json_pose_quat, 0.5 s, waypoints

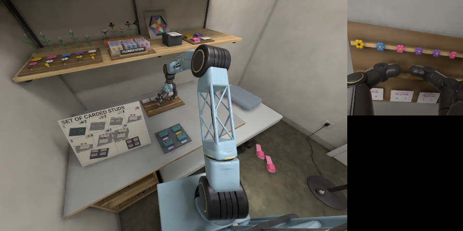R 835 46 833, -4 5 -100, -35 94 6, 14, tips 0 -20 158, 30 125 157, 0 18 160, -30 125 156. Base. Camera 18 186 1496, 67 -15 -72, -22 -98 0
{"arm": {"position": [0.835, 0.046, 0.833], "rotation": [0.015, 0.177, -0.984, -0.030], "gripper": 0.014, "thumb": [0.000, -0.020, 0.158], "index": [0.030, 0.125, 0.157], "middle": [0.000, 0.018, 0.160], "ring": [-0.030, 0.125, 0.156]}, "base": [0.000, 0.000, 0.000]}

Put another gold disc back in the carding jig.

{"arm": {"position": [0.886, 0.047, 0.818], "rotation": [0.008, 0.133, -0.991, -0.027], "index": [0.030, 0.124, 0.157]}}
